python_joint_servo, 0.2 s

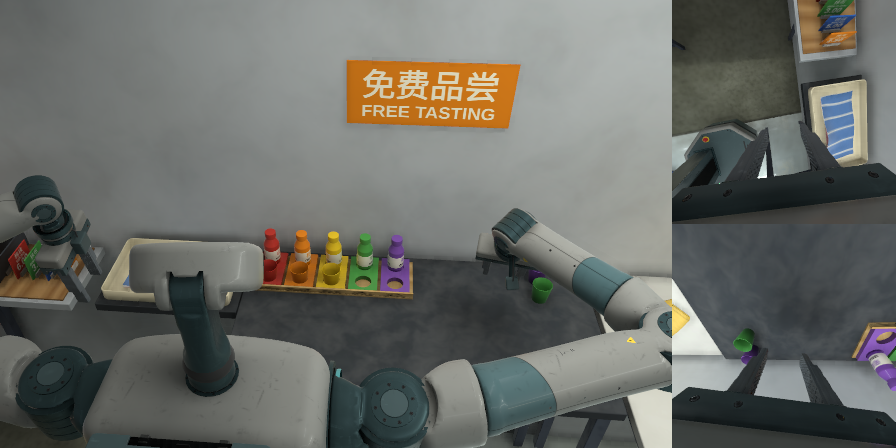R joints 108 77 -110 116 -112 68 -124, 608 -495 122, 49 -10 -87, 21 98 0, 59. L joints 98 79 -78 133 96 -97 -36, 438 399 189, 18 0 -98, 98 -1 18, 59. Torso joints 623. Base. Camera -409 -211 1076, 77 7 -63, 8 -100 -1
right.servo_j([1.891, 1.343, -1.920, 2.021, -1.950, 1.181, -2.167])
right.gripper.move(0.059)
left.servo_j([1.712, 1.375, -1.366, 2.328, 1.681, -1.696, -0.623])
left.gripper.move(0.059)
torso.move(0.623)
base.move(0.000, 0.000, 0.000)

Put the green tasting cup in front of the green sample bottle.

right.servo_j([1.885, 1.413, -1.909, 1.909, -1.916, 1.151, -2.319])
left.servo_j([1.711, 1.375, -1.366, 2.328, 1.680, -1.697, -0.623])
